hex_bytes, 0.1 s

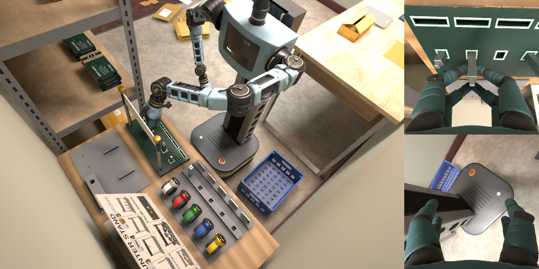R 169 1318 1068, 34 79 -51, -89 45 11, 112, tips 19 -66 131, 19 66 131, -19 66 131, -19 -66 131. L -159 958 620, -33 91 -24, 60 0 -80, 8, tips 19 13 130, 19 -12 130, -19 -5 128, -19 6 128. Base. Camera 1880, 8 85 52, 100 -9 0

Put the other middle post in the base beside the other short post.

800800800800800800000800800800800800800800800800800800800800800800800800800E2B80081E8018007E18048007E180480081E803800800800
